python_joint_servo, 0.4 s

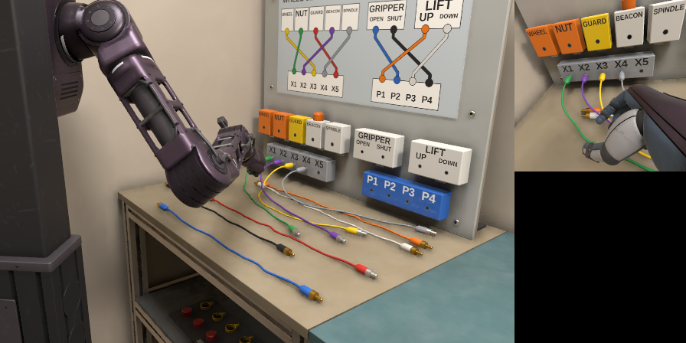R joints -31 33 24 119 26 -41 81, 392 -372 83, 63 42 -65, 52 -85 -5, 17, tips 12 19 104, 13 60 105, 5 36 62, -8 34 55, -18 32 49. Torso joints 760. Base. Camera -761 -495 408, 96 7 -28, 8 -100 1
arm.servo_j([-0.534, 0.575, 0.413, 2.079, 0.454, -0.715, 1.411])
arm.gripper.move(0.017)
arm.move_thumb(0.012, 0.019, 0.104)
arm.move_index(0.013, 0.060, 0.105)
arm.move_middle(0.005, 0.036, 0.062)
arm.move_ring(-0.008, 0.034, 0.055)
arm.move_little(-0.018, 0.032, 0.049)
torso.move(0.760)
base.move(0.000, 0.000, 0.000)

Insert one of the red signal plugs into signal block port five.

arm.servo_j([-0.841, 0.585, 0.389, 2.188, 0.440, -0.528, 1.271])
arm.move_thumb(0.013, 0.019, 0.105)
arm.move_index(0.012, 0.061, 0.105)
arm.move_middle(0.005, 0.037, 0.062)
arm.move_little(-0.018, 0.032, 0.050)
torso.move(0.759)
